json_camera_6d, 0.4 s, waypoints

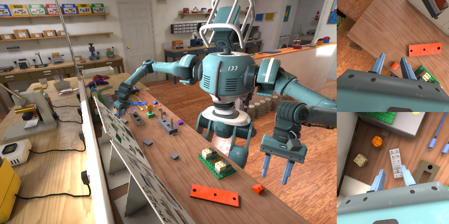R -317 20 1154, -26 77 57, 48 -41 78, 43. L 332 202 540, -13 97 19, -82 -22 53, 43. Base. Camera 583, -6 -89 -45
{"right": {"position": [-0.317, 0.020, 1.154], "rotation": [-0.837, -0.481, 0.263, 0.480, -0.411, 0.775], "gripper": 0.043}, "left": {"position": [0.332, 0.202, 0.540], "rotation": [-0.553, 0.088, -0.829, -0.823, -0.216, 0.526], "gripper": 0.043}, "base": [0.000, 0.000, 0.000]}

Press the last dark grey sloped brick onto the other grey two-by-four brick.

{"right": {"position": [-0.320, 0.025, 1.169], "rotation": [-0.826, -0.492, 0.274, 0.498, -0.411, 0.764], "gripper": 0.043}, "left": {"position": [0.332, 0.202, 0.540], "rotation": [-0.552, 0.089, -0.829, -0.823, -0.216, 0.525], "gripper": 0.043}, "base": [0.000, 0.000, 0.000]}
